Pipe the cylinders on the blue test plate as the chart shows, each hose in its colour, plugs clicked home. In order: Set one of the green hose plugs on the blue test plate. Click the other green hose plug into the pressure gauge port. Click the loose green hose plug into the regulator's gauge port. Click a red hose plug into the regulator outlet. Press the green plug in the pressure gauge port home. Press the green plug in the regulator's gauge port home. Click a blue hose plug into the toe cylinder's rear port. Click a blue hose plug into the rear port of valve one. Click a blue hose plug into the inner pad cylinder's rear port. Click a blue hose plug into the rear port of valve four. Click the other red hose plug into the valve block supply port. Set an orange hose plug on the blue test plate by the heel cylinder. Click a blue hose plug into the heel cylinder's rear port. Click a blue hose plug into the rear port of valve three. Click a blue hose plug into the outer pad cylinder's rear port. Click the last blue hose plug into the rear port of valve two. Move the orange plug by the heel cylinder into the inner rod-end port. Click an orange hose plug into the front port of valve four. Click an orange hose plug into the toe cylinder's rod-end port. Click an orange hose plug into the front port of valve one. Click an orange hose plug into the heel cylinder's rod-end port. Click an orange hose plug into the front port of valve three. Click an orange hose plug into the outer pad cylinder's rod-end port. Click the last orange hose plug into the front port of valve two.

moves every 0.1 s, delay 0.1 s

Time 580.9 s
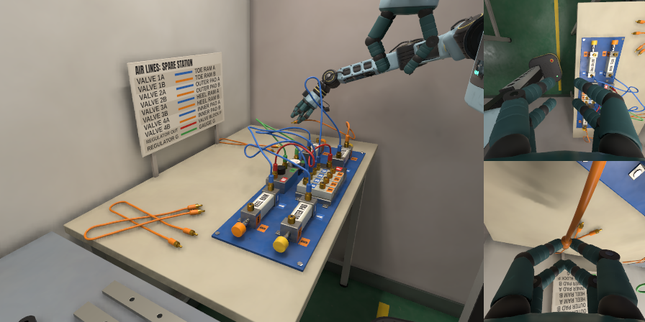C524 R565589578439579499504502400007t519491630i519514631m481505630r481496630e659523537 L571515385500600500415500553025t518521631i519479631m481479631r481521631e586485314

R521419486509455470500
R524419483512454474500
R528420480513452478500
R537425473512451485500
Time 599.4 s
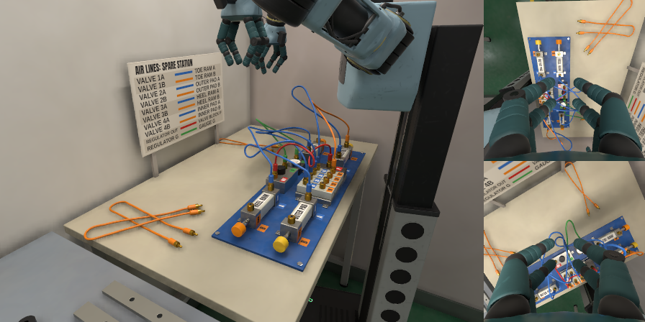C524 R524528503485596525585500552026t519479631i519521631m481521631r481479631e559476559 L504516426500600500415500553025t518521631i519479631m481479631r481521631e519485356

R517497579487488490500
R518497585485486488500
R519498586484484486500
R518501584484483485500
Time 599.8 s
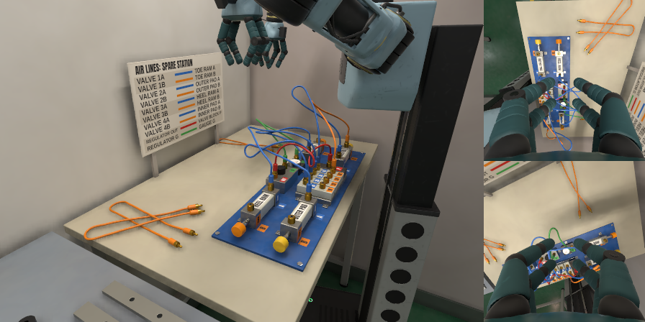C524 R529527528493599508577500564026t519479631i519521631m481521631r481479631e581489576 L504515427500600500415500553025t518521631i519479631m481479631r481521631e519485356

R517507581485482483500
R514522574485482482500
R512538565486481481500e510513502
R508555549487481480500
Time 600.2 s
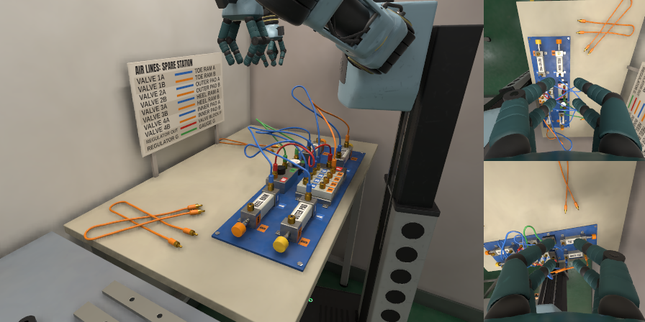C524 R535531554512599489563501578026t519479631i519521631m481521631r481479631e597499581 L504515427500600500415500553025t518521631i519479631m481479631r481521631e519485356

R505567533488481480500
R502574519489482479500
R500578510490482479500
R498580505492482480500
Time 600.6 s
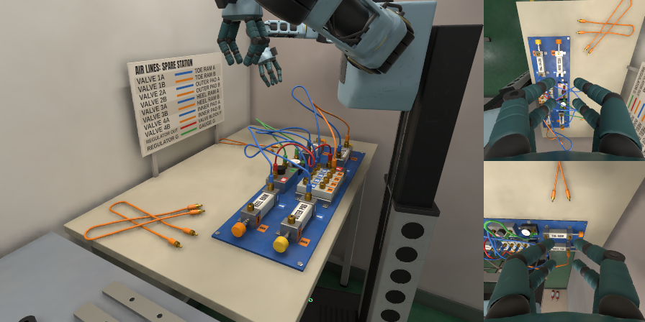C524 R536553565538590480545501589026t519479631i519521631m481521631r481479631e593503581 L504515427500600500415500553025t518521631i519479631m481479631r481521631e519485356

R498582503493483480500e446523486
R498584503495484481500e441528479
R498583503496485483500
R499578502497488487500
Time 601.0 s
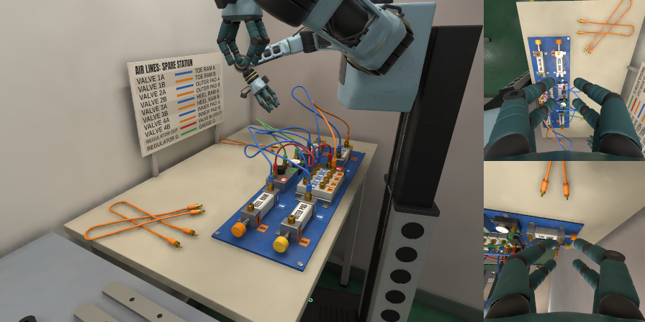C524 R536579567562576481528501596026t519479631i519521631m481521631r481479631e577510577 L504515427500600500415500553025t518521631i519479631m481479631r481521631e519486357

R500570501499490491500
R501554500500494495500
R501537499
R501521499
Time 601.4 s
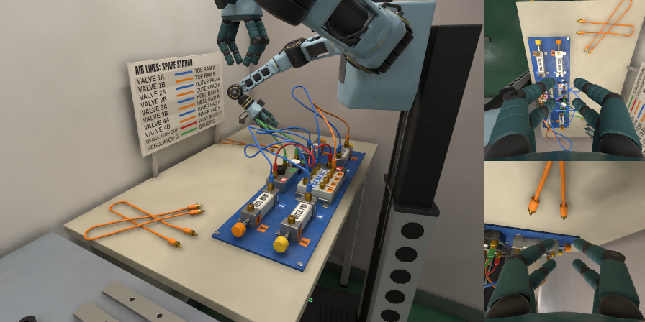C524 R536601568572568486518501598026t519479631i519521631m481521631r481479631e562522568 L504516427500600500415500553025t518521631i519479631m481479631r481521631e519485356

hold
hold
hold
hold
hold
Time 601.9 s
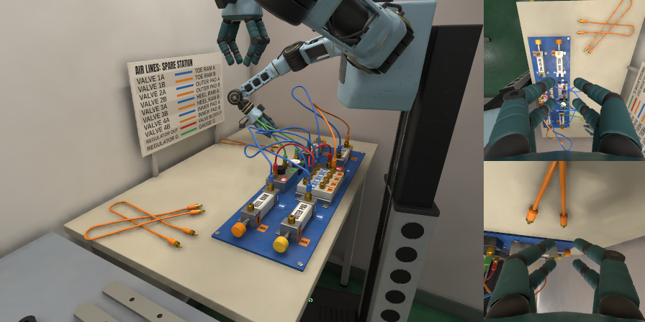C524 R536605568572568487518500598026t519479631i519521631m481521631r481479631e560526565 L504515427500600500415500553025t518521631i519479631m481479631r481521631e519485356

hold
hold
R500499499
hold
hold
R501499499
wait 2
R503502499t500503499i500496499m500496499r500504499
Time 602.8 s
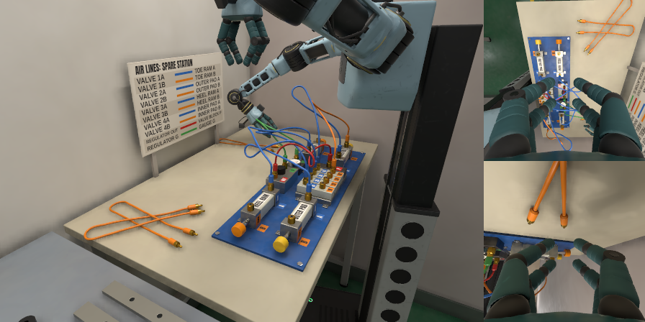C524 R536605568572568487518500598026t519479631i519521631m481521631r481479631e560526565 L504515427500600500415500553025t518521631i519479631m481479631r481521631e519485356

R505505498t500510496i500485495m500485495r500514495
R508512498t500505498i500493498m500494498r500506498
R511518498t500511496i500484494m500484494r500516494
R512524498t500496503i500506503m500506503r500494503
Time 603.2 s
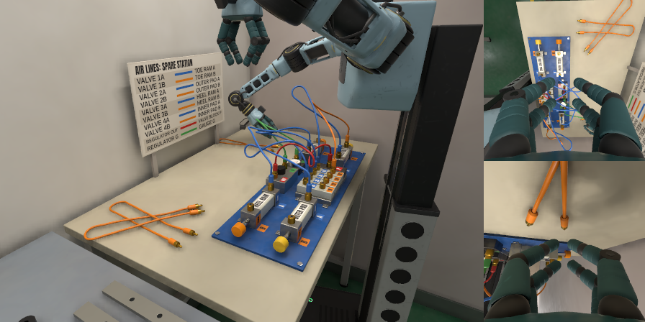C524 R537607567572568487518500598010t519485629i519512629m481512628r481487628e560526565 L504515427500600500415500553025t518521631i519479631m481479631r481521631e519485356

R511526497t500495503
R508523498t500493503i500510504r500490504
R505519498
R503513499
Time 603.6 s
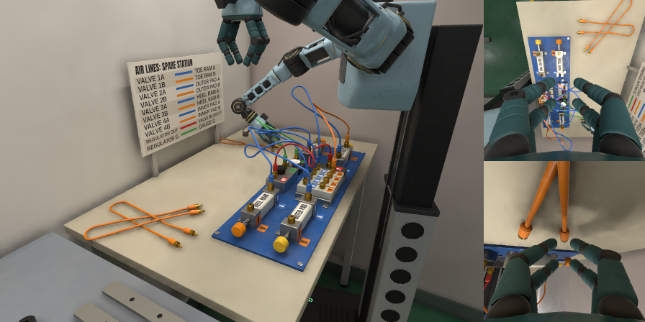C524 R540615567572568487518500598019t519482631i519517631m481517631r481483631e560531564 L504515427500600500415500553025t518521631i519479631m481479631r481521631e519485356

R502508499
Ri500501500m500501500
hold
hold
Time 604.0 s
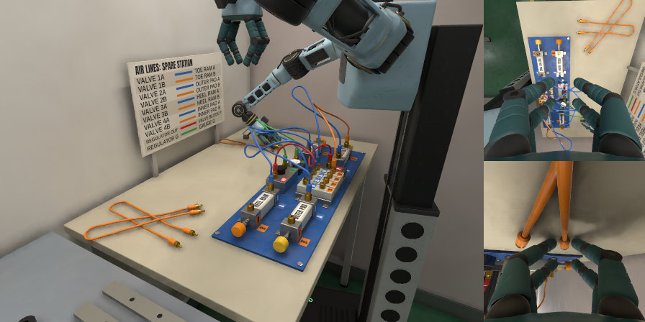C524 R540618567572568487518500598020t519482631i519518631m481518631r481482631e560533562 L504515427500600500415500553025t518521631i519479631m481479631r481521631e519485356

R501500500
hold
Ri500501500
R501501500t500505500i500495500m500494500r500505500
R501503500
Rt500505500
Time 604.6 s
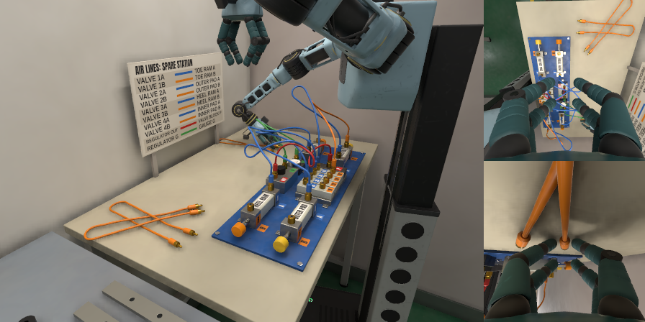C524 R540618567572568487518500598018t518483631i519517631m481516631r481483631e560533562 L504515427500600500415500553025t518521631i519479631m481479631r481521631e519485356

Rt500505500i500494500m500494500r500505500
Rt500505500m500494500r500505500
Rt500506500m500494500r500505500
Rt500500499i500498499m500494499r500505500
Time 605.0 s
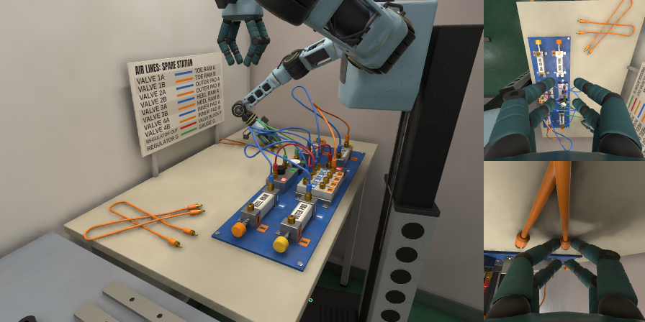C524 R540618567572568488518499598012t518488632i519516632m481510631r481489631e559533562 L504515427500600500415500553025t518521631i519479631m481479631r481521631e519485356

R502504499r500505500
Rt500499499m500497500r500505500
Rt500509497i500488496m500490495r500509495
R501502499t500521490i500469484m500472482r500527482
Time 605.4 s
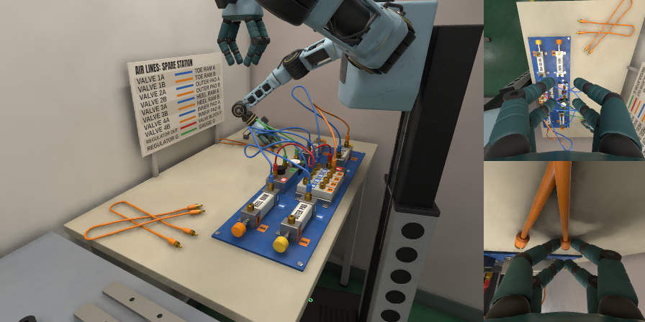C524 R540618567572568488518499598013t518488631i519517631m481506631r481493632e559533561 L504515427500600500415500553025t518521631i519479631m481479631r481521631e519485356

R501501499t500531481i500456469m500460465r500539466
R501495499t500530479i500453462m500459460r500541462
R501487499m500459461r500540463
R502470499500501502500t501528480
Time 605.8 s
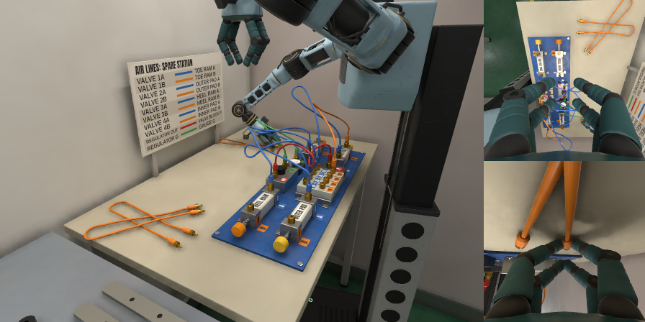C524 R540618567572568488518499598007t518493629i519516631m481504630r481495630e560533562 L504516427500600500415500553025t518521631i519479631m481479631r481521631e519485357

R503451499501501506500t501524485i500458470m500464470r500535471
R505439499502500513500t501519490i500464478m500470478r500529479
R507437499503500522500t500520489i500462476m500469476r500530477
R508442498504500528500t500523487i500459472m500465472r500534473
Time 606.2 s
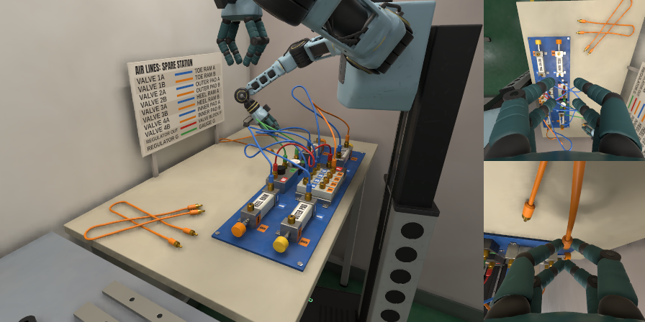C524 R541603567566575489517499598007t519492629i519516631m481504630r481495630e567523571 L504515427500600500415500553025t518521631i519479631m481479631r481521631e519485356

R507449498504501528500t500526483i500456467m500462466r500537468
R505458497503501523500t500528481i500453462m500459461r500540463
R503469498502501515500
R502480498501500508500
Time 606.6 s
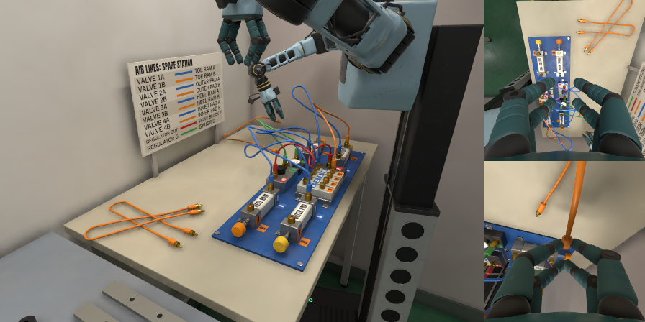C524 R542587567540591493518500598007t519493629i519515631m481504630r481495630e589511581 L504515427500600500415500553025t518521631i519479631m481479631r481521631e519485356

R501490499501500504500
Rt500524486i500458470m500464470r500535471
Rt500519490i500464478m500470478r500529479
Rt500513494i500472486m500477486r500522487
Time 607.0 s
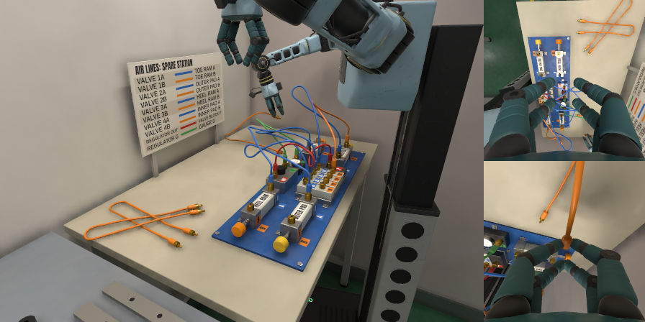C524 R542584566535593494518500598007t518492629i519515631m481504630r481495630e595510582 L504515427500600500415500553025t518521631i519479631m481479631r481521631e519485357

Rt500512495i500473487m500479487r500520488
hold
B498501496
B493505484
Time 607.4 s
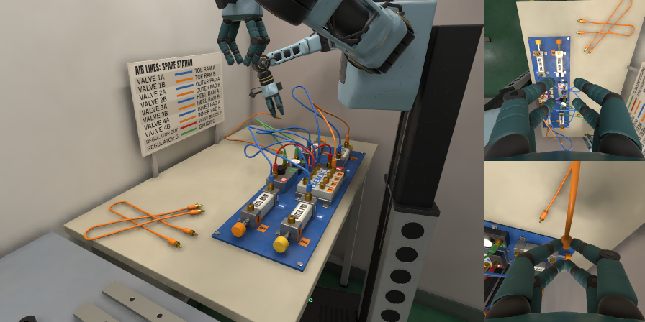C524 R542584567535593494518500598008t518491630i519515631m481504630r481494630e595510582 L504515427500600500415500553025t518521631i519479631m481479631r481521631e519485356

Rt500514494 B485511466
B478516450
B474518441
B473519440
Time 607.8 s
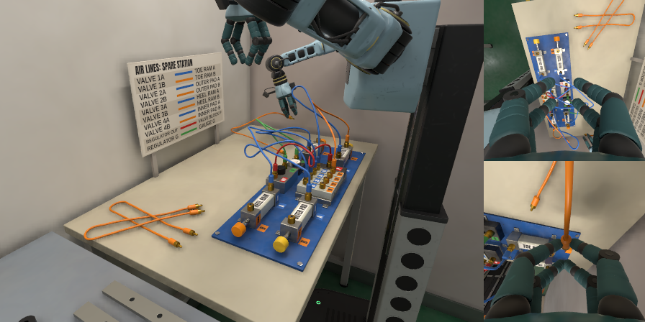C524 R561584566535593490529500596008t518491631i519515631m481504630r481494630e612510576 L507516432500600500422500562025t518521631i519479631m481479631r481521631e516485358

B476517447
B482513460
B491507478
hold
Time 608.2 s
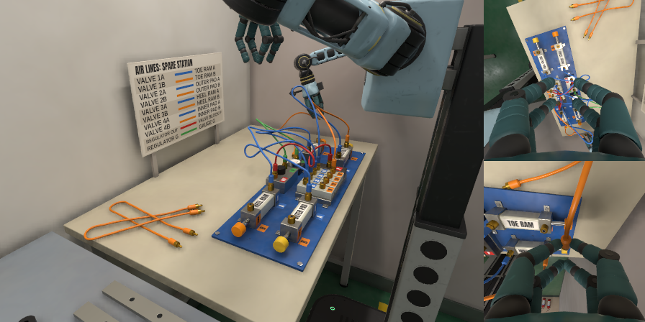C524 R585583561532593485542500591008t518491631i519515631m481504630r481494630e637510563 L513515435500600500431500573025t518521631i519479631m481479631r481521631e509485364

hold
hold
hold
hold
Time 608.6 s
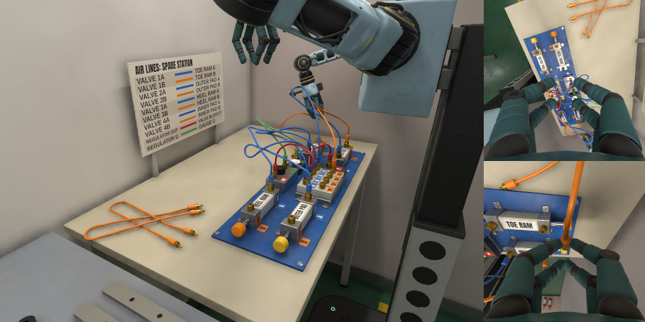C524 R584584562533593485542500591008t518491631i519515631m481504630r481494630e639510562 L511516437500600499431501573025t518521631i519479631m481479631r481521631e509485364

hold
hold
hold
hold
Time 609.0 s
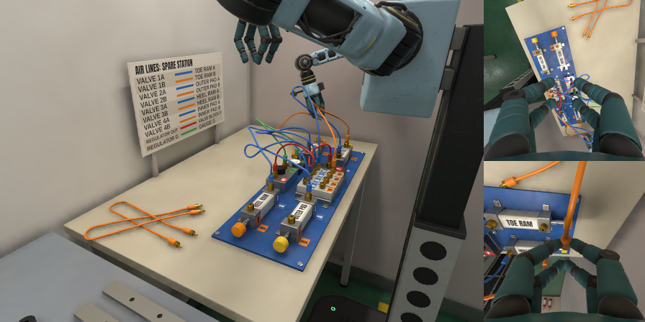C524 R584584561532593485542500591008t518491631i519515631m481504630r481494630e639510562 L512515436500600500431500573025t518521631i519479631m481479631r481521631e509485364

hold
hold
hold
hold
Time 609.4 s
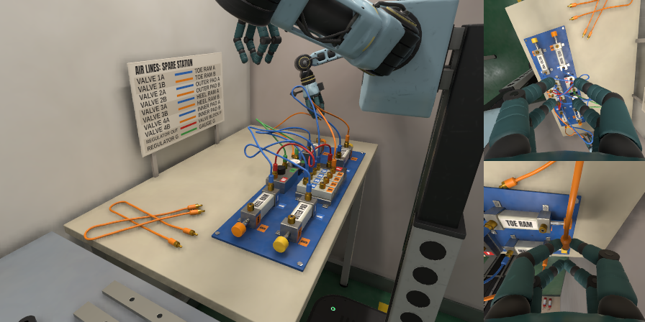C524 R584584561533593485542500591008t518491631i519514631m481504630r481494630e640510562 L512515436500600500431500573025t518521631i519479631m481479631r481521631e509485364

hold
hold
hold
hold
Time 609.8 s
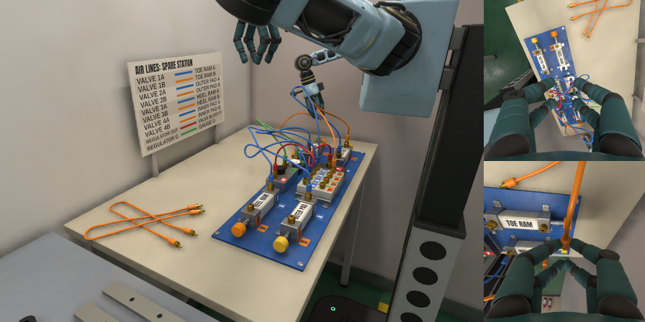C524 R584584561533593485542500591008t518491631i519514631m481504630r481494630e639510562 L512515436500600500431500573025t518521631i519479631m481479631r481521631e509485364

hold
hold
hold
R501500498501498503500
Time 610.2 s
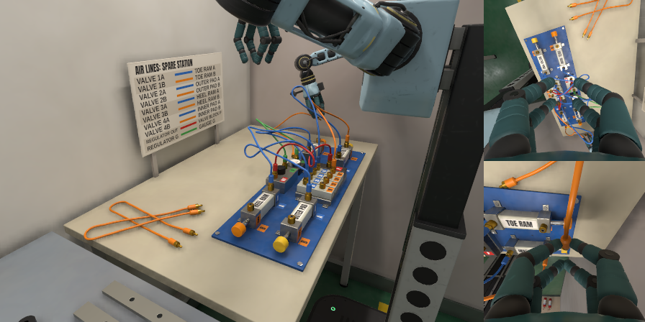C524 R584584561533593485542500591008t518491631i519514631m481504630r481494630e639510562 L512515436500600500431500573025t518521631i519479631m481479631r481521631e509485364

R502501496503496507500t500515493i501475487
R504503493506491514500
R507504490508487520500
R508506489509482528500i501475487
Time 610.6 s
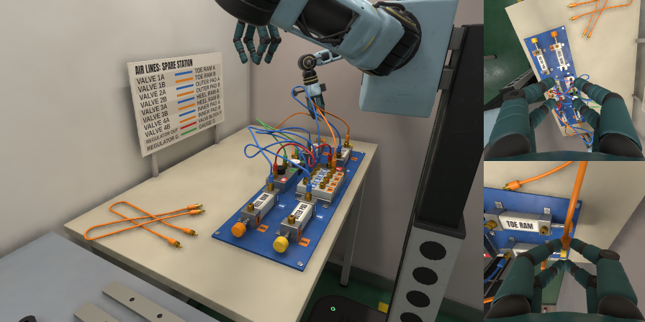C524 R585585560524597490537500593008t518491631i519515631m481504630r481494630e643510561 L512516436500600500431500573025t518521631i519479631m481479631r481521631e509485364

R508507488509478534500t500518490i501470483m500474482r500525483
R507508489507476539500t500517490i500474484m500471479r500529480
R506508489505475541500i500475484m500470478r500530479
R505508490502475541500t500499503i500502503m500500501r500501501e558494455
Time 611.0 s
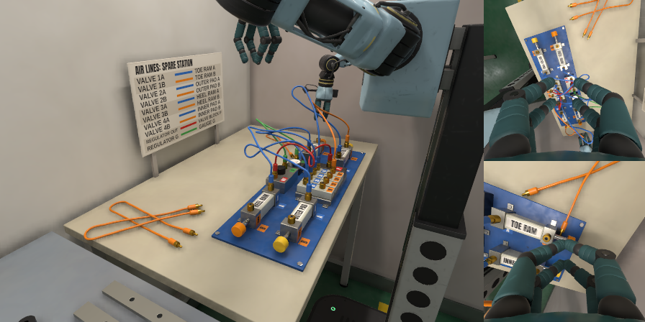C524 R586588557487599501513501599000t518496628i519506628m481504630r481495630e663509554 L512515436500600500431500573025t518521631i519479631m481479631r481521631e509485364

R504509490499475541500e546496458
R504510489497476540500t500500502i500501503r500502501e533504465 Le499502501
R504511488496480536500i500497501e524514471
R503511487498487526500i500495500e514513482
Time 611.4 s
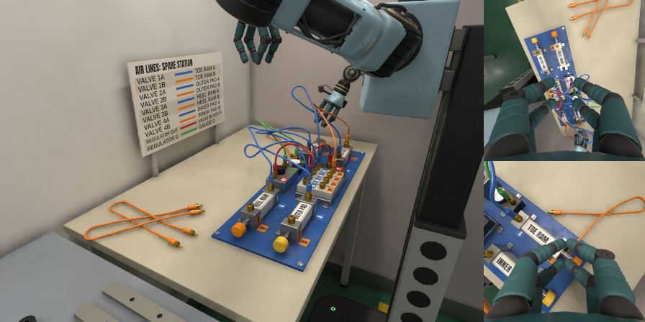C524 R586591552447584489483502599000t518495631i519509631m481507632r481493632e679508540 L512515436500600500431500573025t518521631i519479631m481479631r481521631e509486364

R502509488t500508496i500488494m500486493r500514493e507510490
Rt500513493i500482489m500479488r500521488e503504496
Rt500507497i500492496m500488495r500511495
Rt500504499i500497498m500493497r500506497
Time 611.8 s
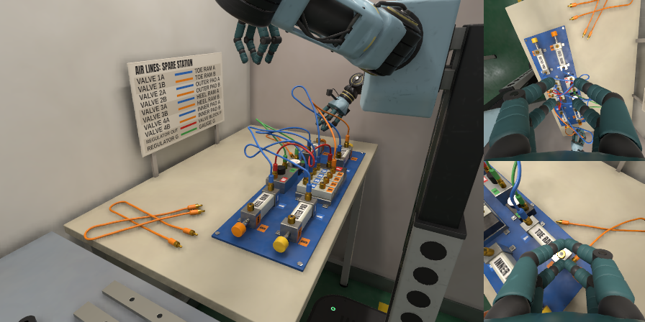C524 R586593549434573483475500597000t518496630i519507630m481506631r481495631e683511535 L512515436500600500431500573025t518521631i519479631m481479631r481521631e508486364

Rt500503499m500494497r500505497
Rt500502499m500494497r500505497 B501500500
Ri500496498 B508503500
B521508501
B530512501
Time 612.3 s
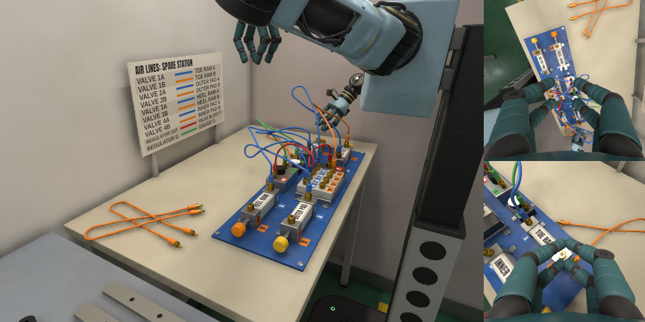C524 R586593549434573483475500597000t518496631i519508631m481506631r481494631e681511535 L512515436500600500431500573025t518521631i519479631m481479631r481521631e507486364

Rm500495498r500505498 B530511501
B521508501
hold
hold
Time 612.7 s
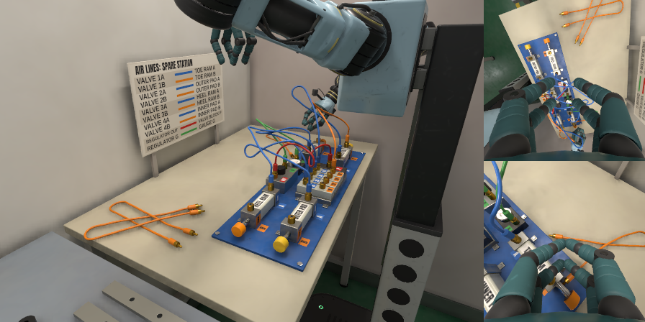C524 R571593552435574483474500597000t518496631i519508631m481506631r481494631e669511538 L496516439501600500431501573025t518521631i519479631m481479631r481521631e495486366

hold
hold
Rm500496498r500504498
hold
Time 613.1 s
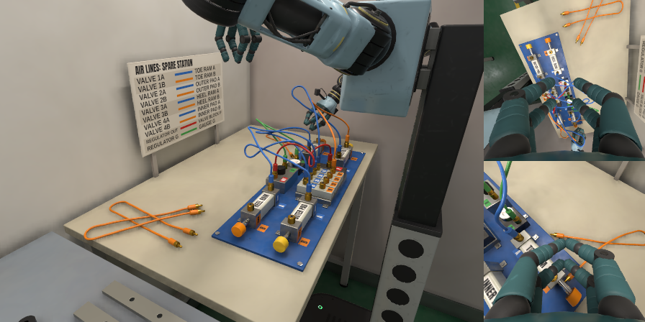C524 R575593551434573483475499597000t518495631i519508631m481506631r481494631e669511537 L501515437499600500431500573025t518521631i519479631m481479631r481521631e496485366

hold
Ri500497499
hold
hold
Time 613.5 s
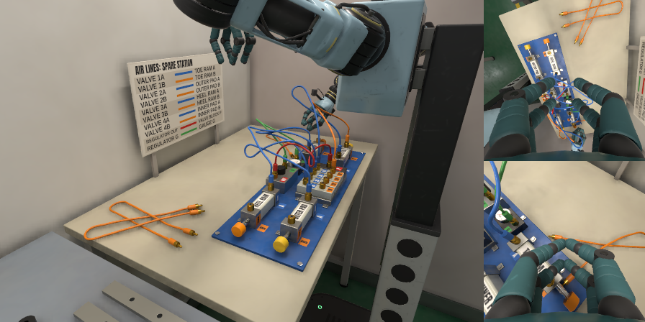C524 R572593551434573483474500597000t518496631i519508631m481506631r481493631e669511538 L498516438500600500431501573025t518521631i519479631m481479631r481521631e495486366

Rm500496498
Rr500504498
hold
R501499500501501498500t500500499i500498498m500498498r500502498
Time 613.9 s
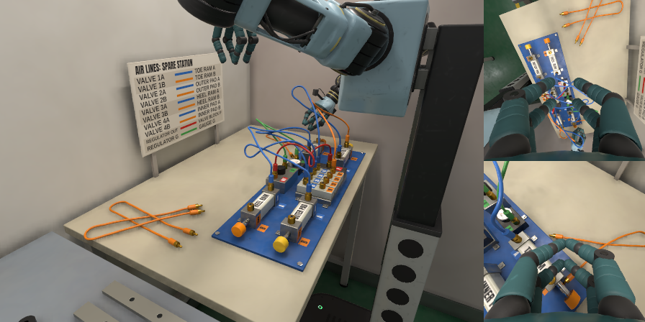C524 R573593551434573483474500597000t518496631i519509631m481506631r481493631e669511538 L499515438500600500431500573025t518521631i519479631m481479631r481521631e495486366

R502498502501503495500t500493500i500504499m500506499r500495499
R502496504502506489500t500485500i500511500m500515500r500486500
R501494507503511480500t500483501i500514501m500517501r500483501
R500492510504516471500i500511501
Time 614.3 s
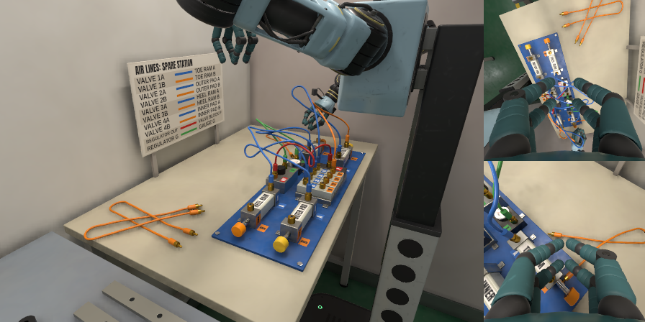C524 R573593552438577485477500597006t518489631i519512630m481511630r481489630e668509539 L499515438500600500431500573025t518521631i519479631m481479631r481521631e495486366

R499491514504520463500t500495500m500507500r500493500
R498491517504524458500i500502500m500502500r500498500
R496492517502526455500
R495495516499526454500m500499500r500501500
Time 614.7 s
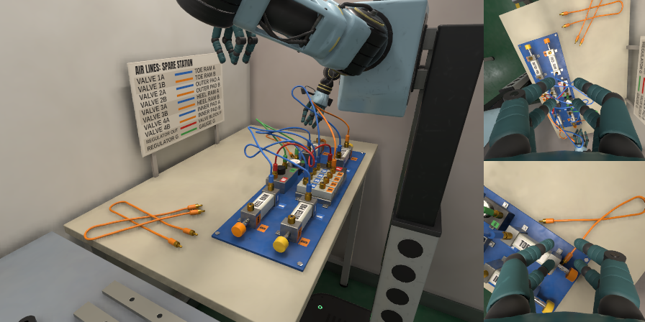C524 R574591556468595496497503600028t518478631i519522631m481523631r481477631e660506548 L499515438500600500431500573025t518521631i519479631m481479631r481521631e495486366

R493497515495526454500
R491501513491525454500m500499500r500501500e411515533
R489504511487525455500i500499500m500499500r500501500e406515523
R489507509485523457500t500501500m500499500r500501500e409516512
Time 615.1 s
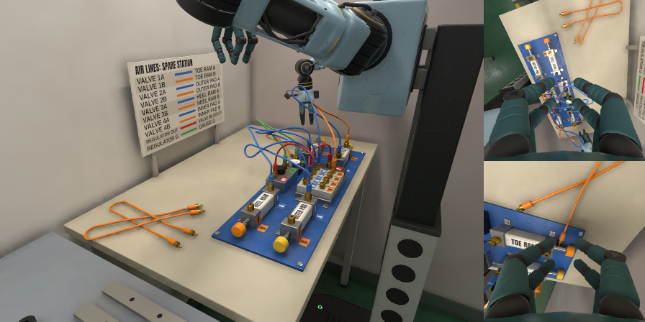C524 R573591562518598493527502596028t518478631i519522631m481523631r481477631e635511562 L499515438500600500431500573025t518521631i519479631m481479631r481521631e495485366

R489510508483522462500m500499500r500501500
R490511506485518469500
R493510504488514479500
R496507502492508487500
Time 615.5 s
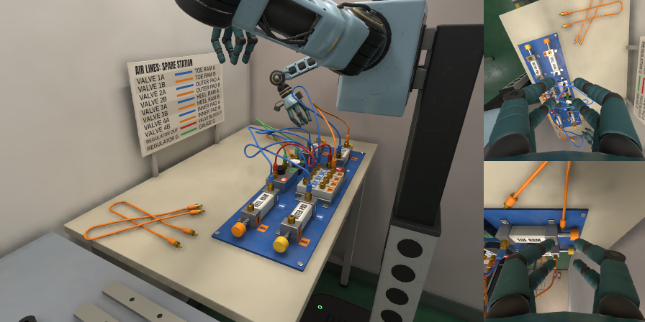C524 R570594565554577467552501586026t518479631i519521631m481522631r481478631e607517565 L499516438500600500431500573025t518521631i519479631m481479631r481521631e495485366

hold
hold
hold
hold
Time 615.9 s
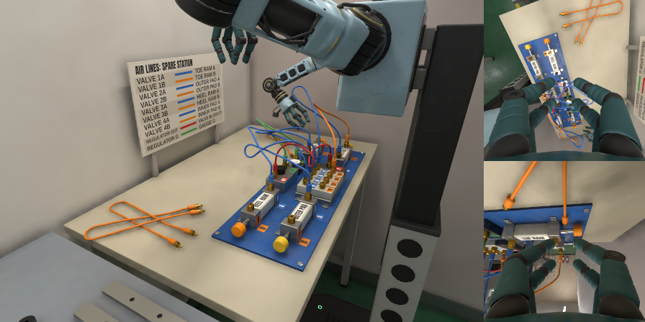C524 R569596565560568457558500582026t518479631i519521631m481521631r481479631e599521562 L499515438500600500431500573025t518521631i519479631m481479631r481521631e495485366

hold
R500501499 L501502499
R500508499e498509499 L501508499e500508501
R501516499e498518499 L501516499e500517501
R501524499e498525499 L501523499e499524501
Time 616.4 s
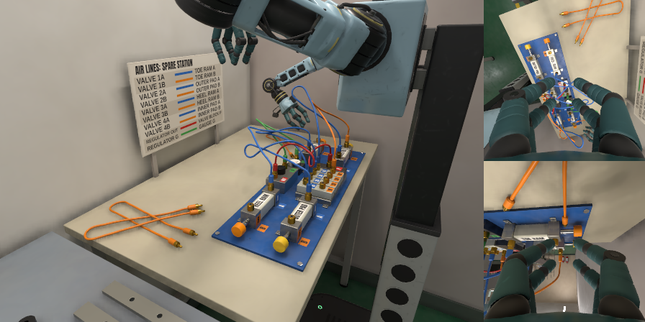C524 R569596565560568458558500582026t518479631i519521631m481521631r481479631e599522562 L499516438500600500431500573025t518521631i519479631m481479631r481521631e495486366

R501525499e498526499 L501525499e499526501
R501521499e498523500 L501522499e500523501
R501513499
hold
